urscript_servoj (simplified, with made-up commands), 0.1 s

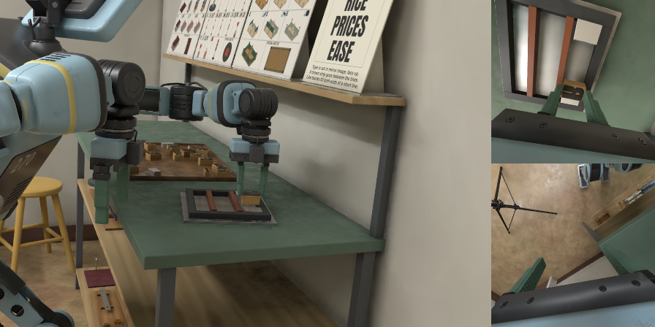R joints 141 71 -91 131 -75 98 -119, 380 -305 118, 0 0 -100, 0 100 0, 110. L joints 121 16 -80 72 85 -98 -24, 606 81 62, 1 0 -100, 98 19 0, 41. Torso joints 319. Base. Camera 625 -1198 410, -3 98 -22, 100 5 8
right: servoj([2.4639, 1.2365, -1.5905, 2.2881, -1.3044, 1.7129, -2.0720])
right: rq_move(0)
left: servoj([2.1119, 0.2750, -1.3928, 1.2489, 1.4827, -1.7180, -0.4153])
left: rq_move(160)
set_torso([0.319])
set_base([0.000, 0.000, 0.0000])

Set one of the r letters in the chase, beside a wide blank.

left: servoj([2.1037, 0.2755, -1.3949, 1.2498, 1.4777, -1.7118, -0.4148])
left: rq_move(183)
set_base([0.000, 0.000, -0.0001])
